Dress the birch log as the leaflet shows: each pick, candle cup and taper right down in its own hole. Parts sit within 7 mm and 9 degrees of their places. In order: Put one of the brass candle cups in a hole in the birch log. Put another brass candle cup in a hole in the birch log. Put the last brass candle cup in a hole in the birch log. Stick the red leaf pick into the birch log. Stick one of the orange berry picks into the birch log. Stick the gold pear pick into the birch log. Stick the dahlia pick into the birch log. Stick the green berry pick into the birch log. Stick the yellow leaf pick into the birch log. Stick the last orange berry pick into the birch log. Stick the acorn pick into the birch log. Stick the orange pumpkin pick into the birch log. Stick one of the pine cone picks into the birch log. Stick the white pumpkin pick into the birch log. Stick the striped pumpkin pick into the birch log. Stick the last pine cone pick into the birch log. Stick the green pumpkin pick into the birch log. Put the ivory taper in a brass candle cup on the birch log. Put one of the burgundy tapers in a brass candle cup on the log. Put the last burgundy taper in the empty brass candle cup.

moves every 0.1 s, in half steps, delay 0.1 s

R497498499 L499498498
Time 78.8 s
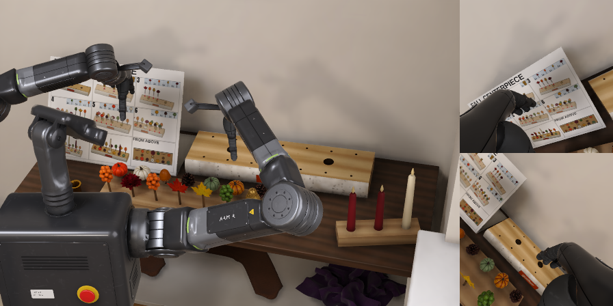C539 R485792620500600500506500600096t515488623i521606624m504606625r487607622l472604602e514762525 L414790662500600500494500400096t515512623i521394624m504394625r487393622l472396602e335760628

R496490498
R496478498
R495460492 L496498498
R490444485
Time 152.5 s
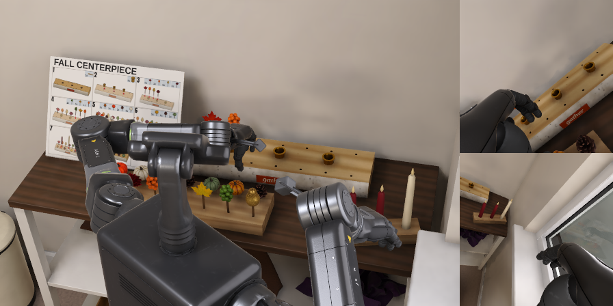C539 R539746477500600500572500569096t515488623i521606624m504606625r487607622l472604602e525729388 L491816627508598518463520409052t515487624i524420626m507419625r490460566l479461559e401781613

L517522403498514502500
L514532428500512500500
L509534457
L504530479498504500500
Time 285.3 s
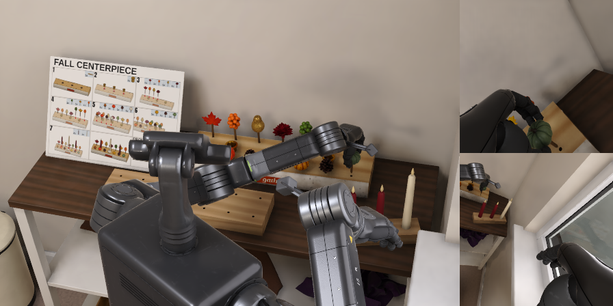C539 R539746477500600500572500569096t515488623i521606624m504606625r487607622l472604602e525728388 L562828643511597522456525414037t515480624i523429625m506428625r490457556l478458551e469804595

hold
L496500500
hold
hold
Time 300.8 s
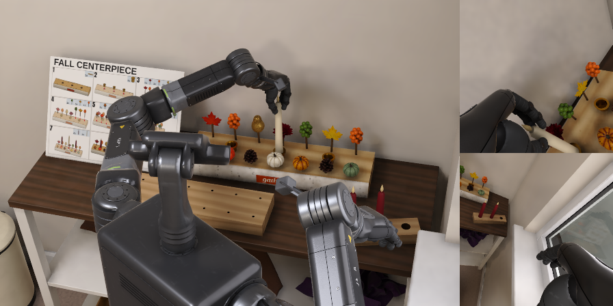C539 R539746477500600500572500569096t515488623i521606624m504606625r487607622l472604602e525729388 L514803668505600506436508424014t515468624i524441626m506437625r490457556l478458551e424772618

Lt500510500i500487500m500489500r500501502
Lm500492500r500502506l501502505
Lr500501504l501501504
Lr500503504l500501503
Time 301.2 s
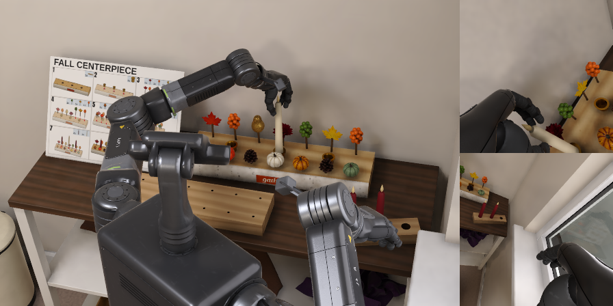C539 R539746477500600500572500569096t515488623i521606624m504606625r487607622l472604602e525729388 L514804668505600506436508424034t515477624i524429626m506428625r490459561l479460555e424772618

Lm501500500r500502503l500500502
Lr500501503
Ll500500502
L500496500
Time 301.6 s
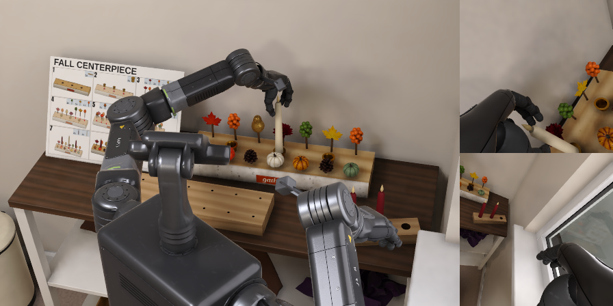C539 R539746477500600500572500569096t515488623i521606624m504606625r487607622l472604602e525729388 L514804668505600506436508424035t515478624i524428626m507428625r490461564l478461557e424772618

L500486500r500499501l500500502
L500472500r500499501
L502454500r500499501
L506440495r500500501l501500501
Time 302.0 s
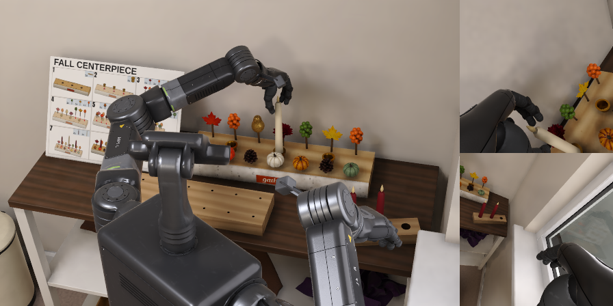C539 R539745477500600500572500569096t515488623i521606624m504606625r487607622l472604602e525729388 L514799668506600506436508424035t515478624i524428626m507428625r490460565l478461559e424770618

L519444472
L534460446e518480500
L549490420e520488500
L558512409e524498499
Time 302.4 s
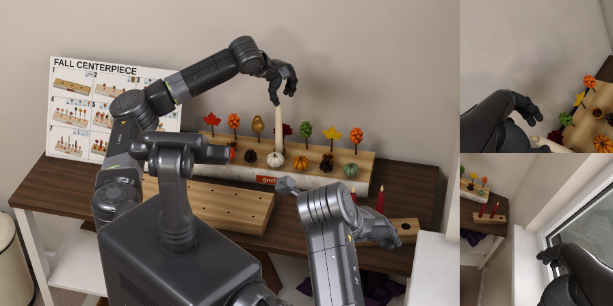C539 R539745477500600500572500569096t515488623i521606624m504606625r487607622l472604602e525728388 L521792657506600506436509424035t515478624i524428626m507428625r490460566l479461559e427767618

L562530405e530508499
L562532405500500500500
L560532405
L560532405
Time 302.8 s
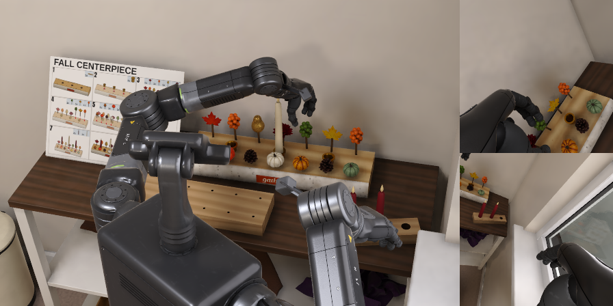C539 R539746477500600500572500569096t515488623i521606624m504606625r487607622l472604602e525728388 L531797641506600507436509424035t515478624i524428626m507428625r490460566l479461559e434769617

L560530405
L560530405e563508489
L560530405e565504487
L560530405
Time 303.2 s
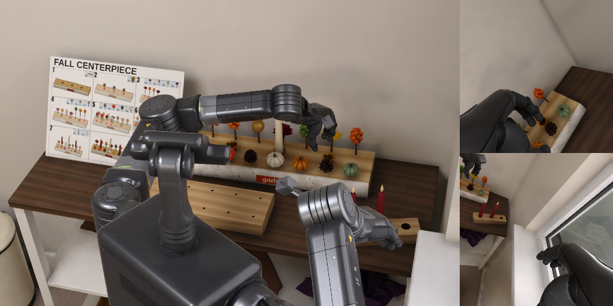C539 R539746477500600500572500569096t515488623i521606624m504606625r487607622l472604602e525728388 L542803622506600507436509424035t515478624i524428626m507428625r490460566l479461559e446771615

L560530405
L557530411500500500500
L548526424
L538524439
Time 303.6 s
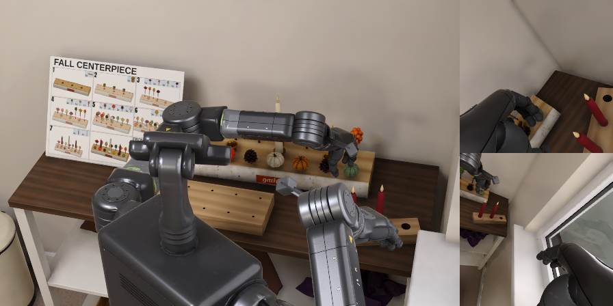C539 R539746477500600500572500569096t515488623i521606624m504606625r487607622l472604602e525729388 L552809605506600507436509424035t515478624i524428626m507428625r490460566l479461559e459773610

L526518459
L517516472
hold
hold
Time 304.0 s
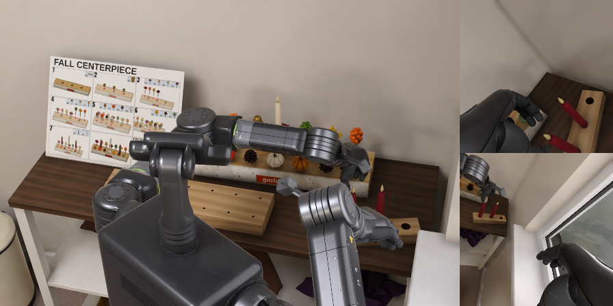C539 R539746477500600500572500569096t515488623i521606624m504606625r487607622l472604602e525729388 L556812598506600507436509424035t515478624i524428626m507428625r490460566l479461559e465775608

L498500502
hold
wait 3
L496498504e496490502
Le496492502
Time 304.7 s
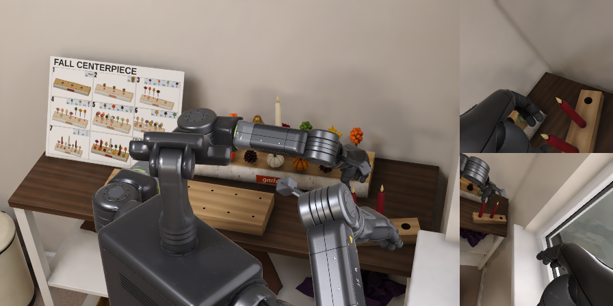C539 R539746477500600500572500569096t515488623i521606624m504606625r487607622l472604602e525729388 L556812598506600507436509424035t515478624i524428626m507428625r490460566l479461559e465775608

hold
hold
hold
L493496491
L485490477
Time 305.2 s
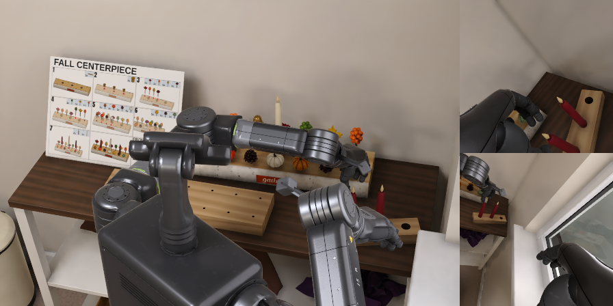C539 R539746477500600500572500569096t515488623i521606624m504606625r487607622l472604602e525729388 L556812598506600507436509424035t515478624i524428626m507428625r490460566l479461559e464774608

L477484458
L472480447
L464480434
L462482428e509490495
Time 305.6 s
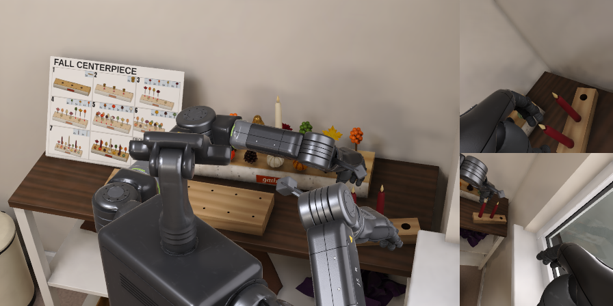C539 R539746477500600500572500569096t515488623i521606624m504606625r487607622l472604602e525729388 L550809588506600507436509424035t515478624i524428626m507428625r490460566l479461559e464774608

L465496436e509496495
L474512451e509504495
L485526472
L492524487
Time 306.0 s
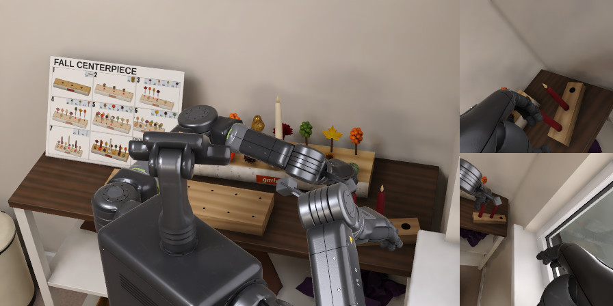C539 R539746477500600500572500569096t515488623i521606624m504606625r487607622l472604602e525729388 L545809578506600507436509424035t515478624i524428626m507428625r490460566l479461559e466774607

L496516498
hold
hold
hold
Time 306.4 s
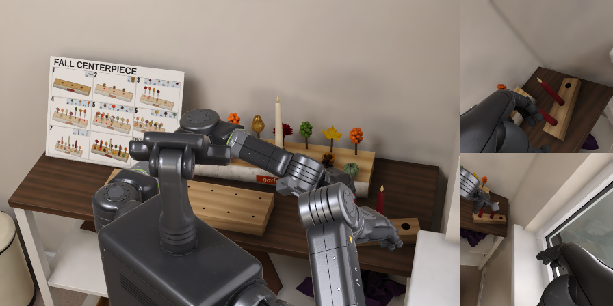C539 R539746477500600500572500569096t515488623i521606624m504606625r487607622l472604602e525728388 L545812577506600507436509424035t515478624i524428626m507428625r490460566l479461559e466775607

L500488504
L499478512
L495474531
L489480549
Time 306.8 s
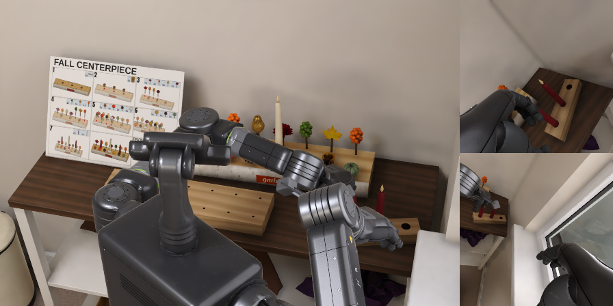C539 R539746477500600500572500569096t515488623i521606624m504606625r487607622l472604602e525729388 L544809580506600507436509424035t515478624i524428626m507428625r490460566l479461559e465774608

L485494568
L486508576
L488516572
L490516557e463502514
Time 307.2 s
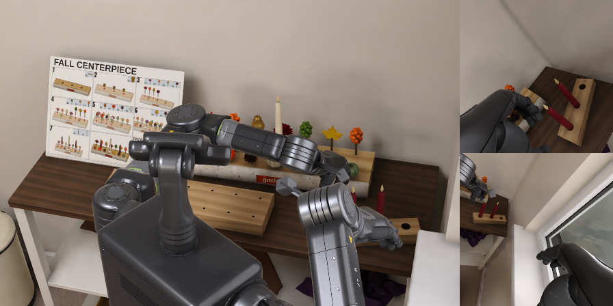C539 R539746477500600500572500569096t515488623i521606624m504606625r487607622l472604602e525728388 L542810593506600507436509424035t515478624i524428626m507428625r490460566l479461559e457775612

L492514541
L493512525
L497506512
L499502506
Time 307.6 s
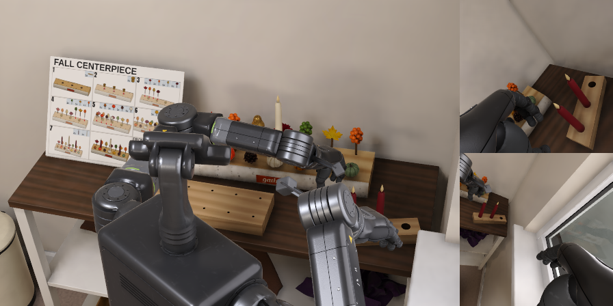C539 R539746477500600500572500569096t515488623i521606624m504606625r487607622l472604602e525729388 L541812598506600507436509424035t515478624i524428626m507428625r490460566l479461559e453775613

hold
hold
L502488502
L510476501
L530476503
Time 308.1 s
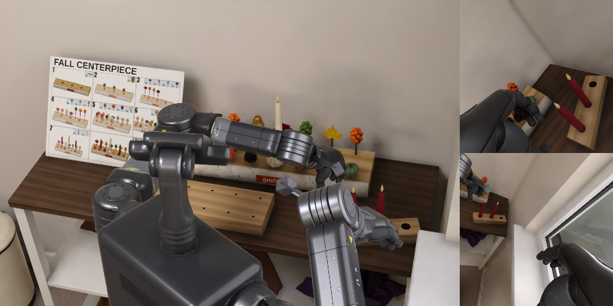C539 R539746477500600500572500569096t515488623i521606624m504606625r487607622l472604602e525729388 L542811598506600507436509424035t515478624i524428626m507428625r490460566l479461559e453774613

L551488502
L561504503
L559514502
L541520504
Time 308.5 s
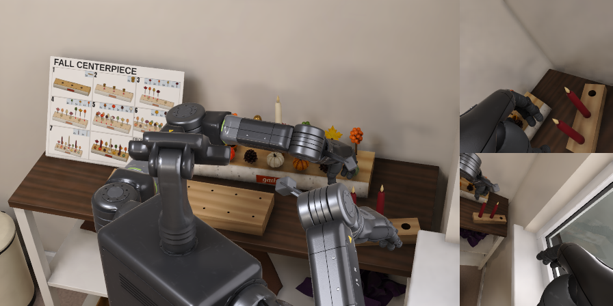C539 R539746477500600500572500569096t515488623i521606624m504606625r487607622l472604602e525729388 L551809598505600507436509424035t515478624i524428626m507428625r490460566l479461559e462774609

L527516503500502500500
hold
L502502502
hold
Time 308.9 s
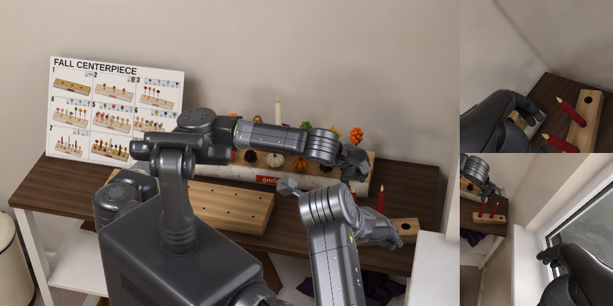C539 R539746477500600500572500569096t515488623i521606624m504606625r487607622l472604602e525728388 L556812598505600507435508424035t515478624i524428626m507428625r490460566l479461559e464775608

hold
hold
L498516500500498500500t500495500i500506500m500505500
L498532500
L498542500t500495500i500506500
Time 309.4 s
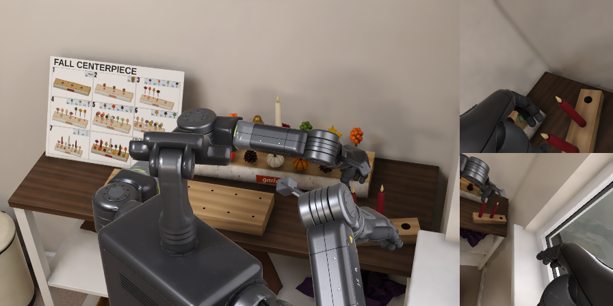C539 R539746477500600500572500569096t515488623i521606624m504606625r487607622l472604602e525729388 L556816598505600507436508424026t515474624i524433626m507432625r490460566l479461559e465777608

L498536500500500498500t500496500i500506500m500505500e496514500
L498530502t500496500i500506500
L498526502t500496500i500506500m500505500
L498522502t500496500i500506500m500505500
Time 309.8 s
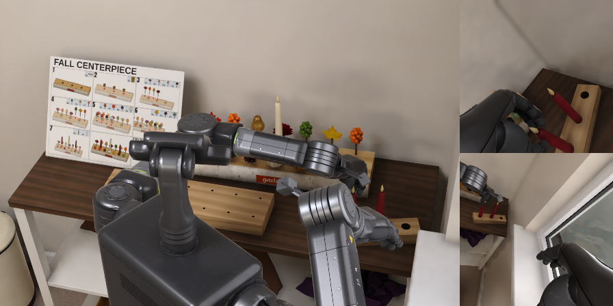C539 R539746477500600500572500569096t515488623i521606624m504606625r487607622l472604602e525729388 L556821598506600507436509424017t515470624i524439626m507437625r490460566l479461559e464779608

L498516500t500495500i500506500m500505500
Lt500495500i500506500m500505500
Lt500499499i500502499m500501500
Lt501493498i499504498m499502499r500500499l500500499
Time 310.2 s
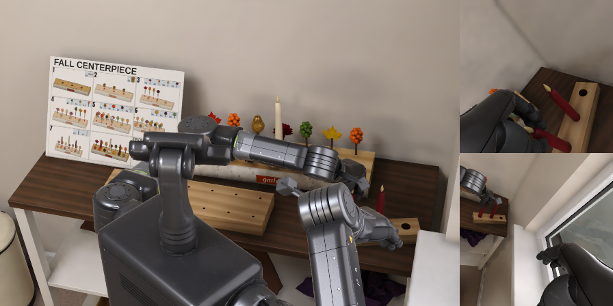C539 R539746477500600500572500569096t515488623i521606624m504606625r487607622l472604602e525729388 L556823598506600507436509424011t515468625i524444626m507440626r490460566l479461559e464781607

Lt501487495i498505497m499505497r500500497l500500497
Lt502485495i498507497m499506497
L500498502r500500497l501500497
L500488502t501487496m500507497r500500497l501499498
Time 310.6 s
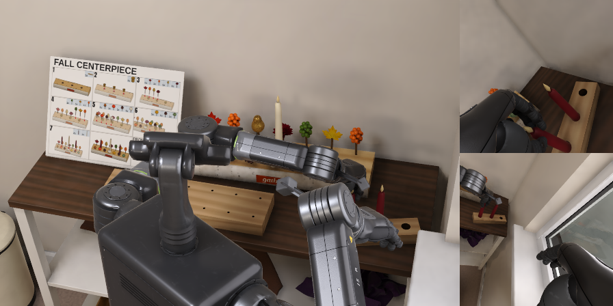C539 R539746477500600500572500569096t515488623i521606624m504606625r487607622l472604602e525729388 L556823598506600507436509424009t515466624i523444625m506440625r490460562l479461556e464781607

L498476502r500500497l501499498
L496454504r500500497l500500498
L491440509
L471438529500498500500r500499497l500500498e472464517
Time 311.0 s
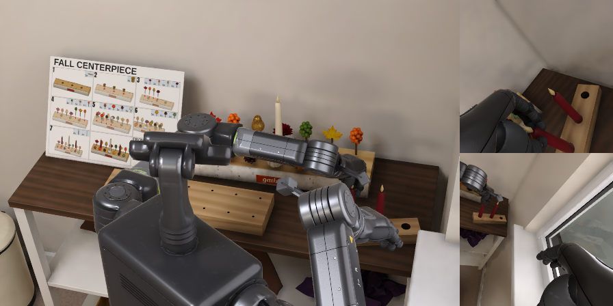C539 R539746477500600500572500569096t515488623i521606624m504606625r487607622l472604602e525729388 L555816598506600507436509424009t515466624i523444625m506440625r491460559l479460554e464777608

L448448554498494500500
L428458574498492500500
L419468583r499499499l500499499
L417474584500494500500
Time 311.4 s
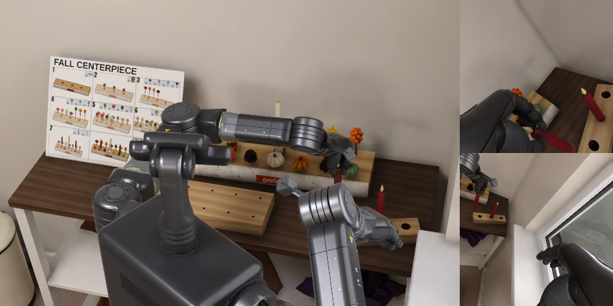C539 R539746477500600500572500569096t515488623i521606624m504606625r487607622l472604602e525728388 L544808610506600506439508421009t515466624i523444625m506440625r490459557l479460552e451773614

L419476583500494500500e410486522
L420474581500492500500r500499499l500499499
L419474581500492502500
L419474581500492502500
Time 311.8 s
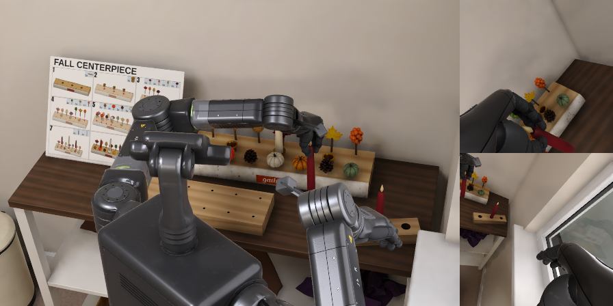C539 R539746477500600500572500569096t515488623i521606624m504606625r487607622l472604602e525729388 L529803627505600507443509419009t515466624i523444625m506440625r490458556l478458551e434771617

L419474582500494500500
L419474583500494500500e421488499
L419474583500494500500
L419474583500492500500
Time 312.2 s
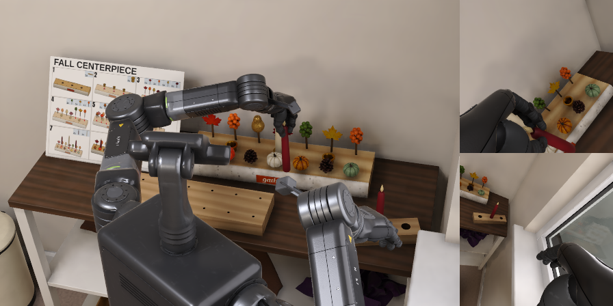C539 R539745477500600500572500569096t515488623i521606624m504606625r487607622l472604602e525728388 L513799643505600507446508416009t515466624i523444625m506440625r490458556l478458551e420769618

L421474583500492500500
L419476583500492500500
L419476583500494500500
L418482581500494500500
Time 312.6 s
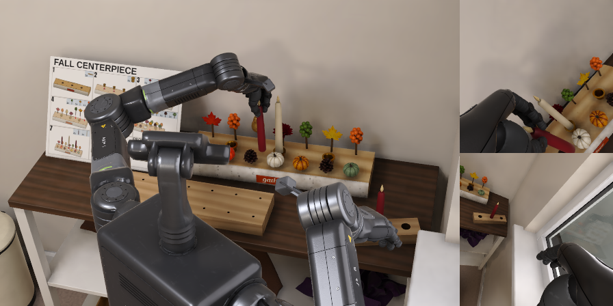C539 R539746477500600500572500569096t515488623i521606624m504606625r487607622l472604602e525728388 L498794659505600507450508414009t515466624i523444625m506440625r490458556l478458551e409769616

L420490581502492500500e456494489
L428510576502492500500e460498488
L437530567
L455548547500496502500
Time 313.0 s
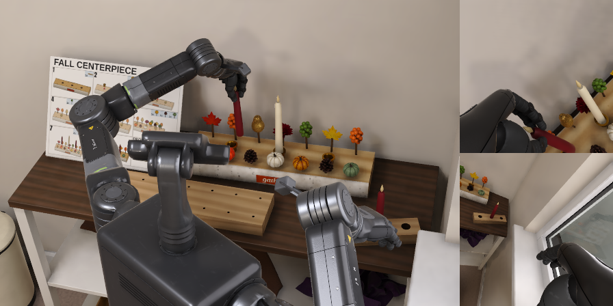C539 R539745477500600500572500569096t515488623i521606624m504606625r487607622l472604602e525728388 L484795674505600507454509412009t515466624i523444625m506440625r490458556l478458551e402769614

L473554527
L491544511
L498528504
L502512500
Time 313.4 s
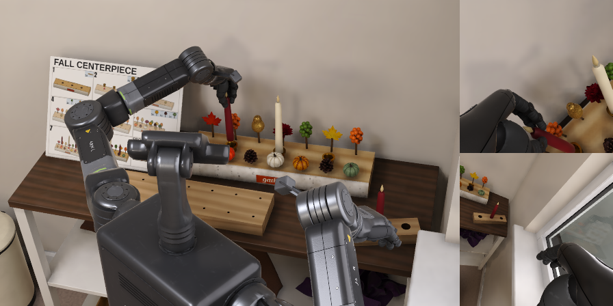C539 R539745477500600500572500569096t515488623i521606624m504606625r487607622l472604602e525728387 L480804678504600508455508411009t515466624i523444625m506440625r490458556l478458551e399771614

hold
hold
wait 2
Lt500487496i499506498r500499500
L506498499
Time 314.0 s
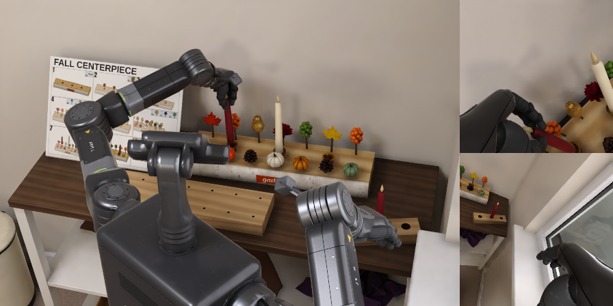C539 R539745477500600500572500569096t515488623i521606624m504606625r487607622l472604602e525728388 L480805677504600508455509411009t515466624i524444625m506440625r490458556l478458551e399771614

hold
hold
hold
hold
